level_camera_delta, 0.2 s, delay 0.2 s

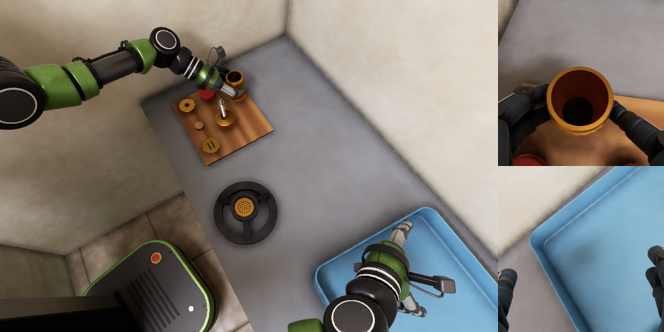R 268 549 40, 67 74 11, -7 21 -98, 126, tips 0 -75 146, 12 74 147, -12 74 147. L -80 656 575, 56 75 37, 54 0 -84, 47, tips 0 31 144, 12 -33 146, -12 -33 146. Base. Camera 1522, -5 91 41, 100 5 0

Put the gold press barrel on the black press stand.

R500500500 L500453500500498499485t500460481i500537487m500536487 B500500500
